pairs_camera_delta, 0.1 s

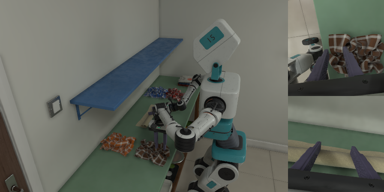R 64 121 1890, -87 18 47, 36 -42 83, 80. L 99 300 1371, 4 90 44, -93 -13 34, 38. Base. Camera 999, -4 -90 -44

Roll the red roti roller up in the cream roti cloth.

R: position x=-5 y=+7 z=+5 rotation rx=-0.3 ry=+0.2 rz=-0.6 | L: position x=+0 y=+0 z=+0 | base forward=+0 left=+0 turn_left=+0.0
